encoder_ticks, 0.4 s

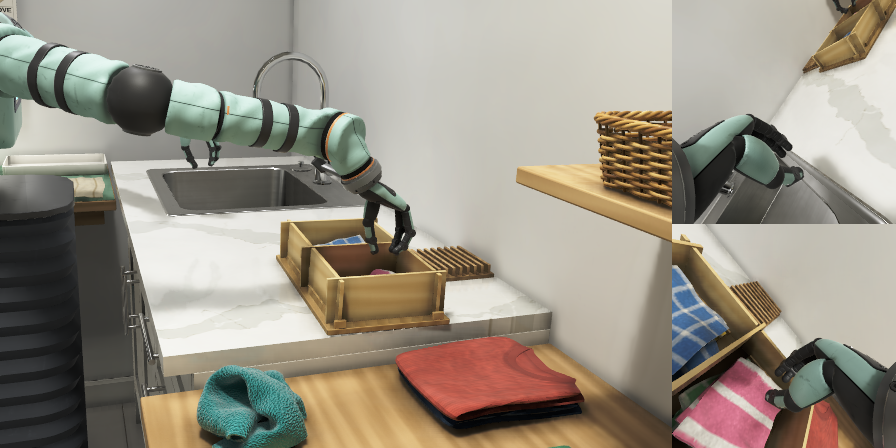R joints 62 60 -65 56 92 -53 26, 628 -432 96, -4 -5 -100, 100 -1 -4, 21, tips 13 23 105, 18 55 106, 3 56 105. L joints 38 66 -48 128 51 -66 71, 440 181 123, 18 -8 -98, -90 38 -20, 25, tips 13 -21 105, 18 -58 106, 4 -58 106. Torso joints 361. Base. Camera 167 -1450 443, 33 90 -27, 94 -34 3
2758,2726,1310,2680,3090,1448,2339,21,13,23,105,18,55,106,3,56,105,2478,2803,1497,3509,2628,1299,2851,25,13,-21,105,18,-58,106,4,-58,106,361,0,0,2048

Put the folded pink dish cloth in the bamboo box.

2775,2741,1285,2693,3109,1451,2343,21,13,23,104,18,55,106,3,57,105,2478,2802,1497,3508,2628,1299,2851,25,13,-20,105,18,-58,105,4,-58,106,361,0,0,2048
